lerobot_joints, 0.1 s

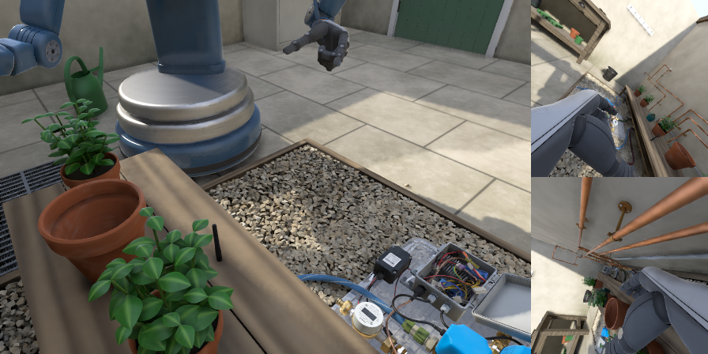R joints 23 13 -4 84 77 -60 49, 832 -106 552, 2 100 1, 91 -1 -42, 136, tips 21 -16 175, 30 148 177, 6 149 178, -18 150 173, -40 147 146. L joints -35 97 -63 127 101 90 54, 306 509 490, 82 -52 -25, -52 -85 5, 100, tips 21 16 175, 22 -148 176, 8 -62 106, -14 -57 94, -30 -55 85. Torso joints 10. Camera 1295 485 775, -80 -10 -59, -11 99 -2
{"right_j1.pos": 22.8, "right_j2.pos": 13.4, "right_j3.pos": -4.0, "right_j4.pos": 83.7, "right_j5.pos": 77.2, "right_j6.pos": -59.6, "right_j7.pos": 48.5, "right_grip.pos": 100, "right_thumb_x.pos": 21.2, "right_thumb_y.pos": -15.5, "right_thumb_z.pos": 175.3, "right_index_x.pos": 29.9, "right_index_y.pos": 148.4, "right_index_z.pos": 177.0, "right_middle_x.pos": 5.6, "right_middle_y.pos": 149.2, "right_middle_z.pos": 177.9, "right_ring_x.pos": -17.8, "right_ring_y.pos": 149.7, "right_ring_z.pos": 172.7, "right_little_x.pos": -39.9, "right_little_y.pos": 147.0, "right_little_z.pos": 145.9, "left_j1.pos": -35.1, "left_j2.pos": 97.4, "left_j3.pos": -62.8, "left_j4.pos": 127.4, "left_j5.pos": 100.5, "left_j6.pos": 90.1, "left_j7.pos": 53.7, "left_grip.pos": 73, "left_thumb_x.pos": 21.4, "left_thumb_y.pos": 15.8, "left_thumb_z.pos": 175.2, "left_index_x.pos": 21.8, "left_index_y.pos": -148.2, "left_index_z.pos": 175.9, "left_middle_x.pos": 8.3, "left_middle_y.pos": -61.9, "left_middle_z.pos": 105.9, "left_ring_x.pos": -14.1, "left_ring_y.pos": -56.9, "left_ring_z.pos": 93.8, "left_little_x.pos": -30.4, "left_little_y.pos": -55.5, "left_little_z.pos": 84.7, "t1.pos": 10.3}

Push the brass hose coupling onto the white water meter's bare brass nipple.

{"right_j1.pos": 22.8, "right_j2.pos": 13.4, "right_j3.pos": -4.0, "right_j4.pos": 83.7, "right_j5.pos": 77.2, "right_j6.pos": -59.6, "right_j7.pos": 48.5, "right_grip.pos": 100, "right_thumb_x.pos": 21.2, "right_thumb_y.pos": -15.5, "right_thumb_z.pos": 175.3, "right_index_x.pos": 30.0, "right_index_y.pos": 148.4, "right_index_z.pos": 177.0, "right_middle_x.pos": 5.6, "right_middle_y.pos": 149.1, "right_middle_z.pos": 178.0, "right_ring_x.pos": -17.8, "right_ring_y.pos": 149.7, "right_ring_z.pos": 172.7, "right_little_x.pos": -39.9, "right_little_y.pos": 147.0, "right_little_z.pos": 145.9, "left_j1.pos": -34.9, "left_j2.pos": 97.4, "left_j3.pos": -62.5, "left_j4.pos": 126.9, "left_j5.pos": 100.2, "left_j6.pos": 89.4, "left_j7.pos": 53.6, "left_grip.pos": 72, "left_thumb_x.pos": 21.4, "left_thumb_y.pos": 14.1, "left_thumb_z.pos": 175.7, "left_index_x.pos": 21.8, "left_index_y.pos": -143.2, "left_index_z.pos": 176.9, "left_middle_x.pos": 8.3, "left_middle_y.pos": -61.9, "left_middle_z.pos": 105.7, "left_ring_x.pos": -14.3, "left_ring_y.pos": -57.1, "left_ring_z.pos": 94.1, "left_little_x.pos": -30.1, "left_little_y.pos": -55.5, "left_little_z.pos": 84.5, "t1.pos": 10.2}
